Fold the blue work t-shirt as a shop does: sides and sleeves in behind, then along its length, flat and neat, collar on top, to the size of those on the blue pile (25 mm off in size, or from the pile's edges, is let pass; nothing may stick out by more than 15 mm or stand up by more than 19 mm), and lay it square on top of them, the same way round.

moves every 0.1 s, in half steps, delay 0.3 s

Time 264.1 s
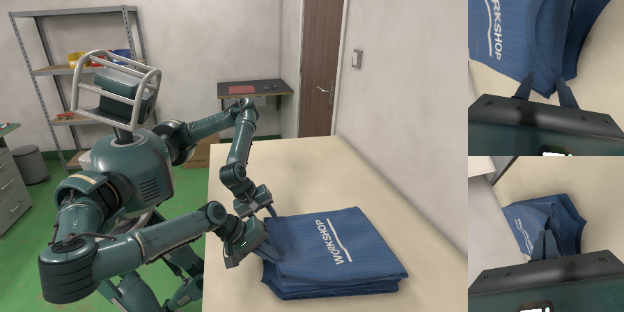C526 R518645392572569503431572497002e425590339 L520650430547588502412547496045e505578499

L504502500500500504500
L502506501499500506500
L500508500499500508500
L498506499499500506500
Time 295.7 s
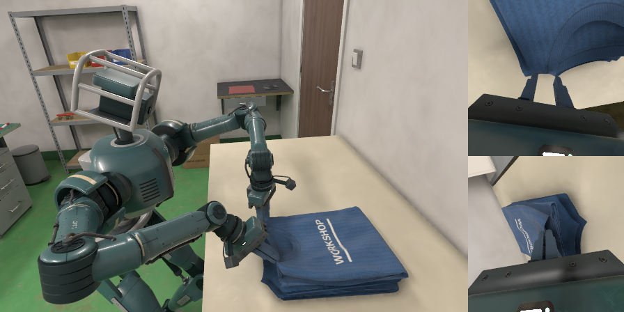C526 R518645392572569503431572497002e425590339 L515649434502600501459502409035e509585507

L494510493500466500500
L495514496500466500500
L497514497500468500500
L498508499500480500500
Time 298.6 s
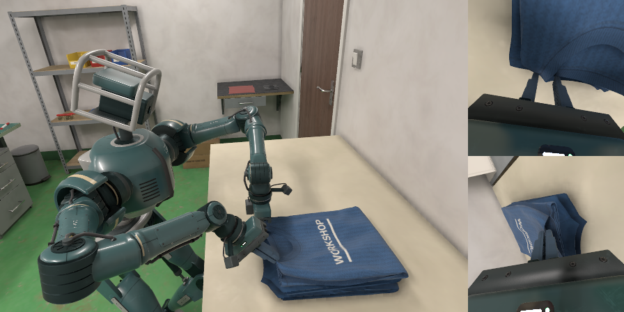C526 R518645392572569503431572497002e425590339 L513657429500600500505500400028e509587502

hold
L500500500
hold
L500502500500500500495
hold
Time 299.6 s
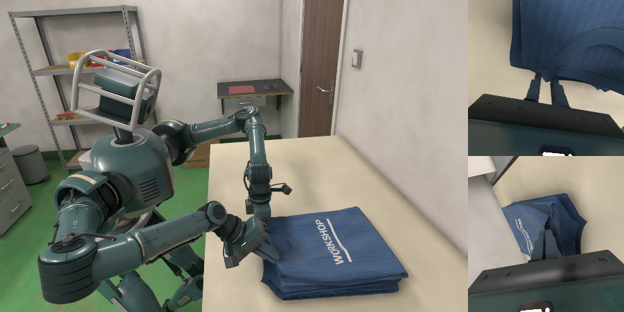C526 R518645392572569503431572497002e425590339 L513657430500600500505500400020e509587503

hold
L500500500500500500495
hold
hold
hold
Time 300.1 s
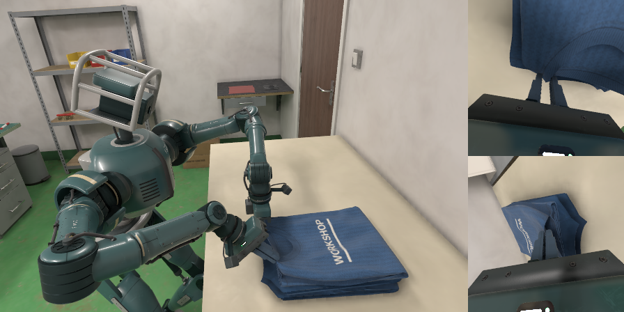C526 R518645392572569503431572497002e425590339 L513657430500600500505500400012e509587503

L500500500500500500497
hold
L500500500500500500497
hold
hold
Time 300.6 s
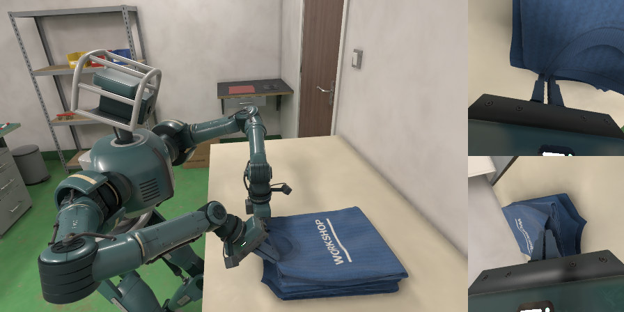C526 R518645392572569503431572497002e425590339 L513657430500600500505500400008e509587503

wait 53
L499492502
L499482502
L497478501
R497500501 L497478501
R497500501499500497500 L497482501
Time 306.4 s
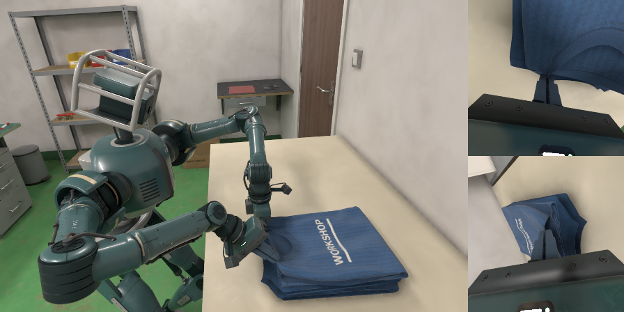C526 R518645392572569503431572497002e425590339 L513656430501600500505500400003e509586503

R497500501500500496500 L497482501
R497500503500500496500 L495484502
R497500503500500496500 L495484502
R497502501501500494500 L495488502502500501500
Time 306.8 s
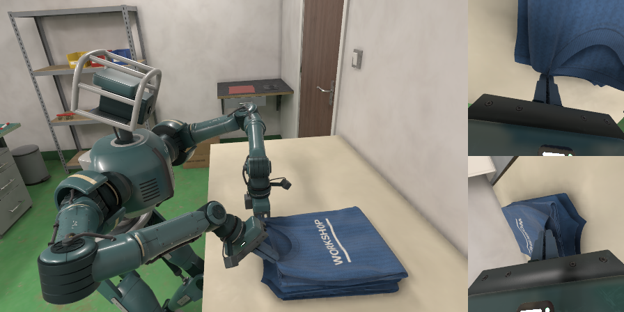C526 R518645392572569503431572497002e425590339 L513652430500600500505500400003e509585503

R497502501 L495490502
R495502502500500496500 L495492502
R495500502500500496500e494500498 L495494502
R496502500501500494500e494502498 L495498502
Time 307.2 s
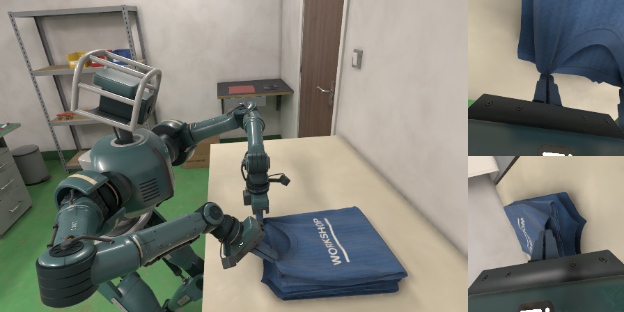C526 R517645392575566503434575497002e424592338 L512649430500600500505500400003e508583504

R496502500501500494500 L495500502
R495502502500500496500 L495500502
R495502502500500496500 L495500502
R495502502500500496500 L494500499
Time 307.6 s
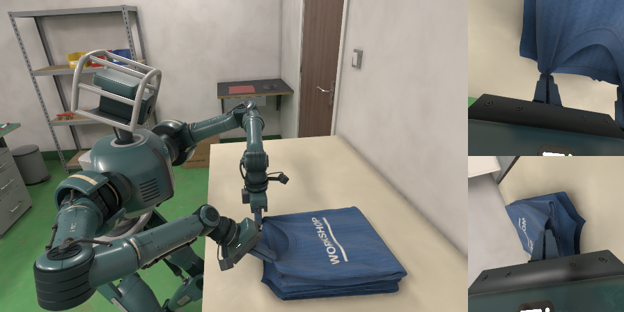C526 R516645393577564503436577497002e423592338 L510648431500600500505500400003e508583504

R496502500500500496500 L494500499
R496502500500500496500 L493500501
R496502500500500496500 L495500502
hold
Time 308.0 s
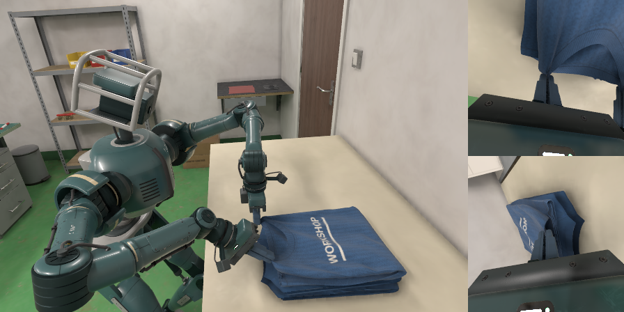C526 R515646393579561503439579497002e422594337 L509648431500600500505500400003e508582504

R497500501501500498500
hold
R500500500
hold
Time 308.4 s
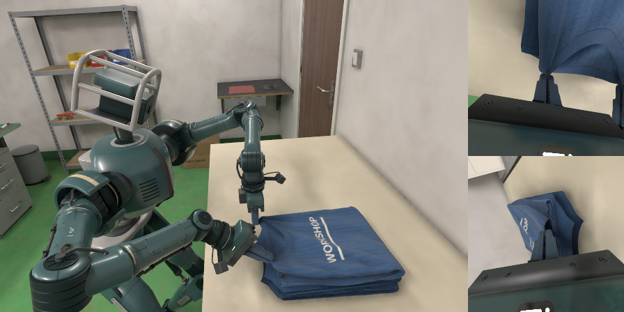C526 R514646393581559503441581497002e421596336 L508648431500600500505500400003e508582504

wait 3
R498504499501500498500 L500504500e497494501
R498508499500500496500 L498508499
R498510499 L498510499
R498510499500500496500 L498512499
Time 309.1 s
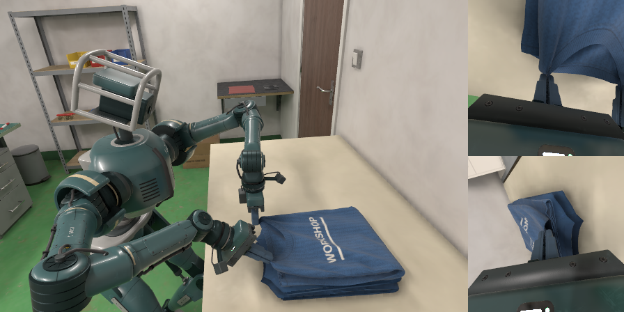C526 R514646393581559503441581497002e421596336 L508648431500600500505500400003e508582504

R498510499 L498512499
R499510497500500496500 L498512499
R499510497 L501510498
R496512498502500496500 L501510498
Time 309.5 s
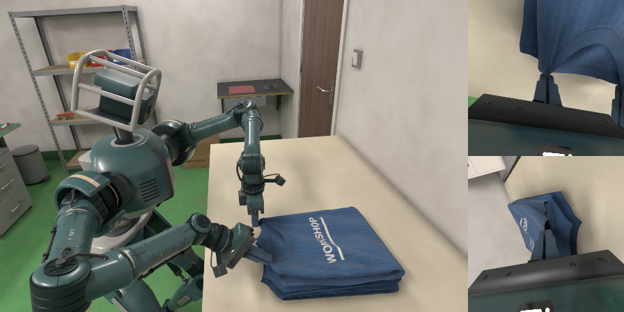C526 R514648393582557504443582497002e421598336 L508650431500600500505500400003e508582504

R498510499500500496500 L498510499
R498508499500500496500 L498512499
hold
R500502500
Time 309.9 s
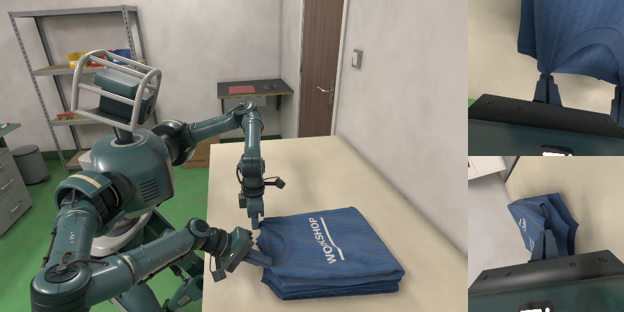C526 R513650393584555504446584498002e420601335 L508652430500600500505500400003e508583503

hold
hold
hold
hold
hold
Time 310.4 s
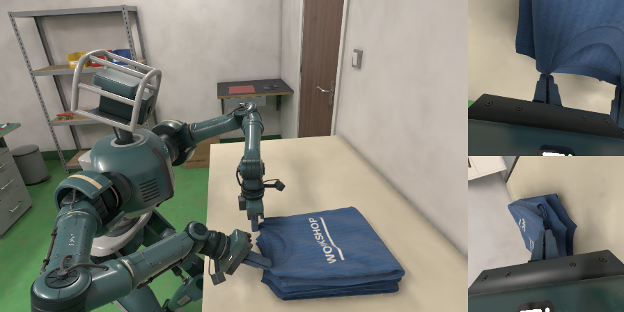C526 R513651393585553504447585498002e420602335 L508654430500600501505500400003e508584503

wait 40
R499492502 L501492503
R500486504500500504500 L502484505
R501482507 L503480508
R502484505500500504500 L502484510
R501488507498500504500 L502490510
R501490507 L501494509
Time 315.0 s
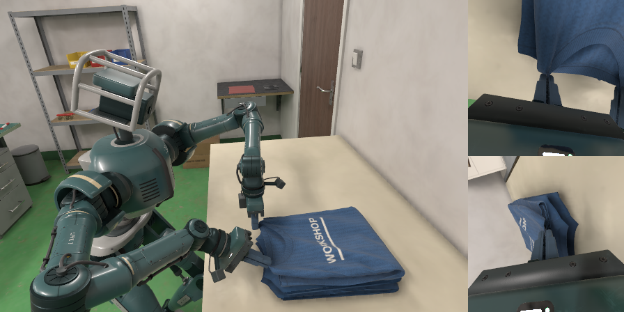C526 R513649393584554504446584498002e420601335 L508652431500600500505500400003e508583504

R501492507499502502500 L501500507
R501494507501500503500 L499504506
L499510506
R501498503 L498512504
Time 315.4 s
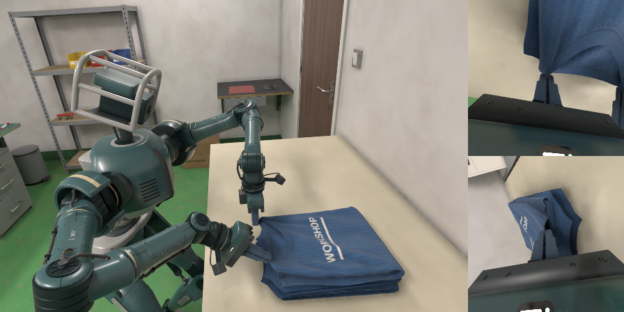C526 R514647395583556503444583497002e422598336 L508650433500600500505500400003e508582506

L499514502
L497516501
L497518501
L498516499
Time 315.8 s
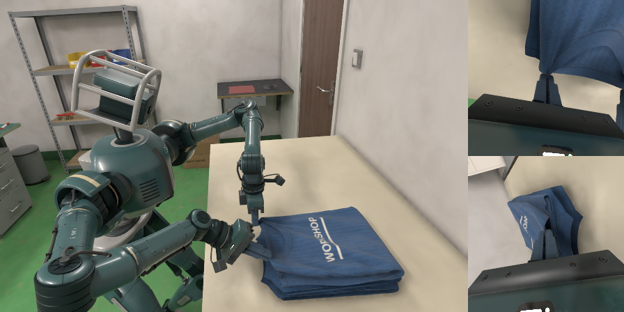C526 R514646396582557504443582497002e423597337 L508652434500600500505500400003e508583507

L500510500
hold
hold
hold
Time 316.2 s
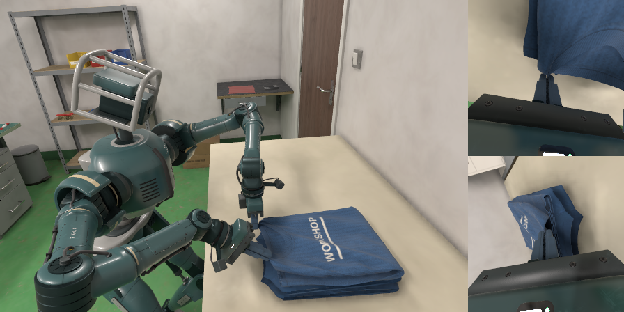C526 R514646396582557504443582497002e423597337 L508655434500600501505501400003e509585507

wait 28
L500500500500500500509
hold
hold
hold
L500500500500500500512
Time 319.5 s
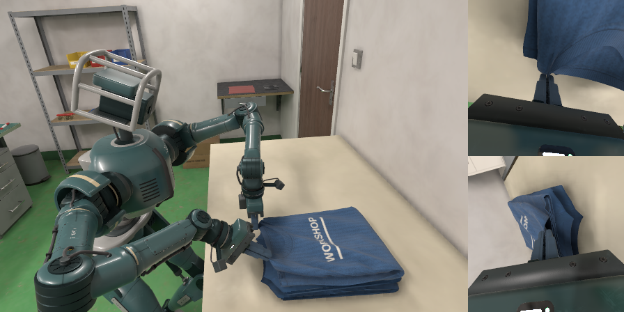C526 R514646396582557504443582497002e423597337 L508655434500600501505500400006e509585507

hold
hold
hold
L500500500500500500512
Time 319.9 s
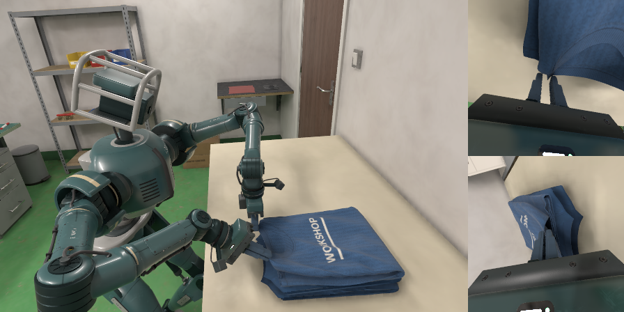C526 R514646395582557504443582497002e423597337 L508655434500600501505501400020e509585507

hold
hold
hold
L500500500500500500507
